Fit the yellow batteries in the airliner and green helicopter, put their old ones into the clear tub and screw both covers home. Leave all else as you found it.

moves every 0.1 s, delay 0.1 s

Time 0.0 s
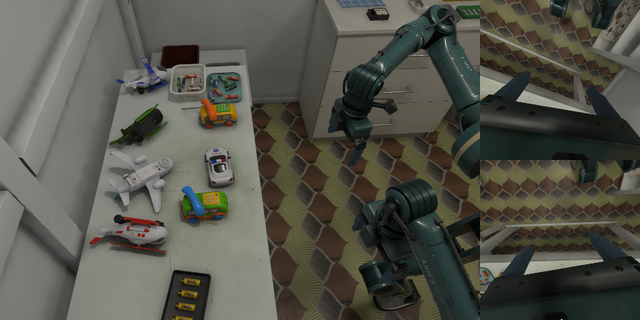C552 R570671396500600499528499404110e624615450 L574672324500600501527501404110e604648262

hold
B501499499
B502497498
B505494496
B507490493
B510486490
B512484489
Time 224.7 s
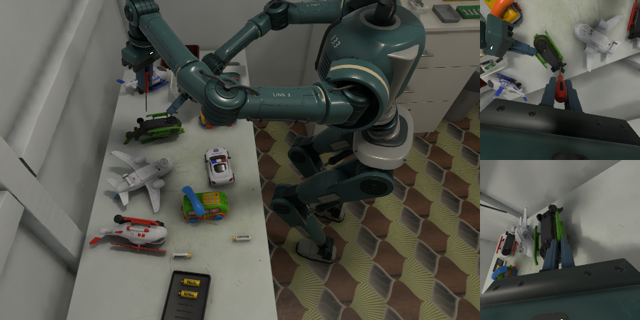C552 R442699454434551445470549582006e533652533 L435653438483598497450489414017e493621386

L506504509503478498500
L506507508505467498500
L505508506506458498500
L504509504506453497500
L503509504506451497500
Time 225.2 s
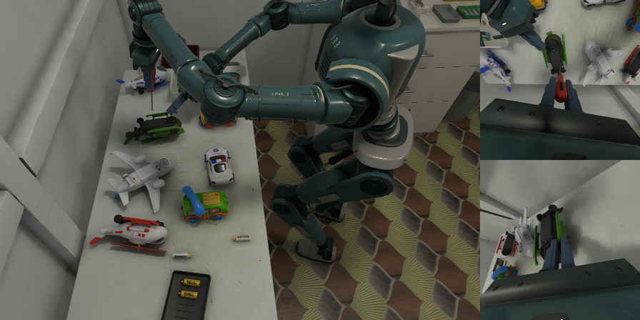C552 R442699454434551445470549582006e533652533 L438657442488599497506497400017e492623389

L503509503505451497500
L503510503504451497500
L504511505503454498500
L505515507502463498500
L506519509501473498500
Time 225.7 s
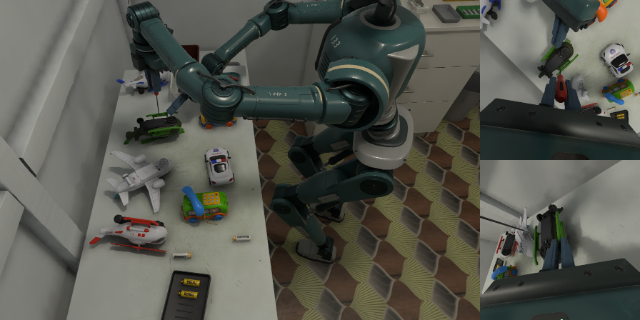C552 R442699454434551445470549582006e533652533 L440663444496600497582502443017e491626392

L505517508501486499500
L503513505501495500500
L501507502
hold
hold
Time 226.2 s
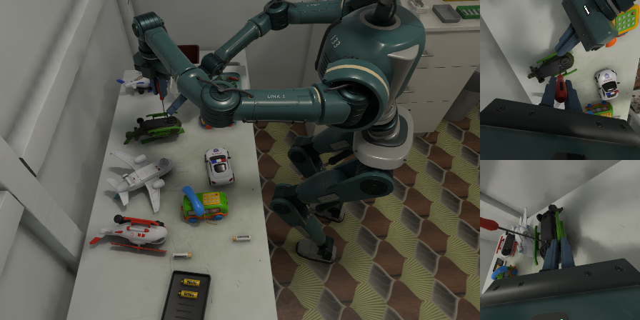C552 R442699454434551445470549582006e533652533 L442670447497600497592501460017e491629392

hold
L500501499
L499503499499504500500
L499502500499524500500
L499501501499545499500
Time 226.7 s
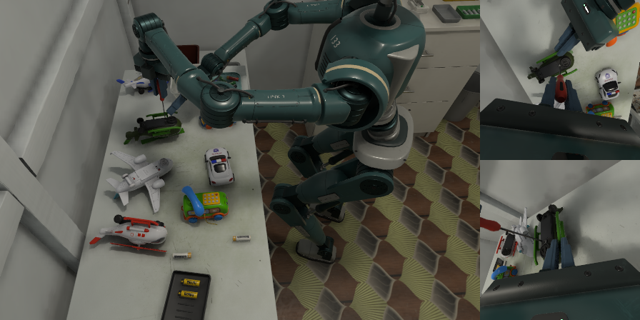C552 R442699454434551445470549582006e533652533 L441670447497600497588501453017e491629392

L499500500498554499500
L500500500498556499500
L500499500498556499500
L500499500498556499500
L500500501498556499500
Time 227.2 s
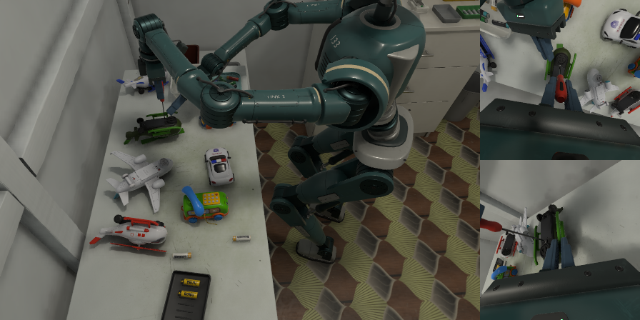C552 R442699454434551445470549582006e533652533 L441671447497600497515498401017e491629392

L500500501498552498500
L500500500499533499500
hold
hold
L500500501500500500500
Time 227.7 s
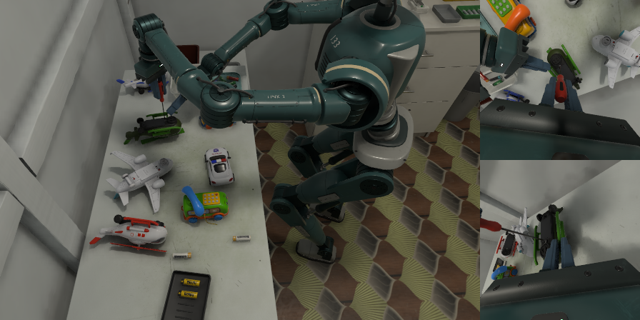C552 R442699454434551445470549582006e533652533 L441670447497600498446496416017e491629392

hold
L501501500
L502503499
L501504499
L500504500
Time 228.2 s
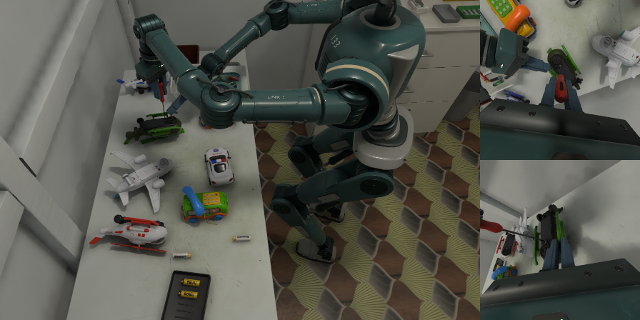C552 R442699454434551445470549582006e533652533 L442671447497600498446496416017e491630391

L500504500
L500504500
L500500500
hold
hold
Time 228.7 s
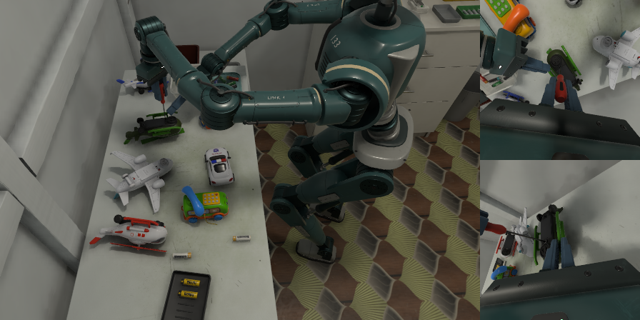C552 R442699454434551445470549582006e533652533 L442672447496600497446496416017e491630391

R500500500
hold
hold
L500502500
L500503500500496500500
